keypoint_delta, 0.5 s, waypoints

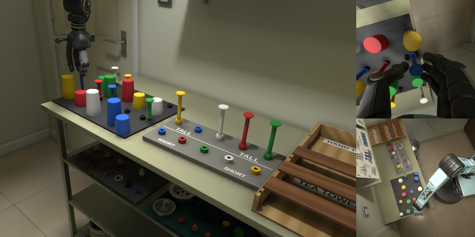R -408 412 1283, -7 99 10, -55 -12 82, 31, tips 0 -29 176, 30 26 178, 0 25 178, -30 26 178. Camera 540, 3 44 90, 100 -6 0

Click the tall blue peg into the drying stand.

R500500500489498517510503485t500511499i500491500m500491500r500491500
